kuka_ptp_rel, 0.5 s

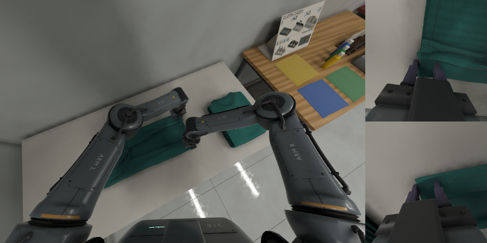R joints 81 11 -125 98 -54 -14 -25, 362 -52 18, 0 0 -100, -36 93 0, 40. L joints 76 -7 -124 44 -57 9 -11, 561 21 17, 5 2 -100, -35 94 0, 41. Torso joints 499. Base. Camera 216 -1 806, 36 -1 -93, -3 -100 0

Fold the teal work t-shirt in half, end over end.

R: PTP_REL {A1 -0.41, A2 -0.22, A3 -0.13, A4 -0.61, A5 0.26, A6 -0.06, A7 -0.30}
L: PTP_REL {A1 -0.19, A2 0.01, A3 -0.06, A4 -0.07, A5 0.13, A6 -0.08, A7 -0.03}
L: GRIP(40.7)
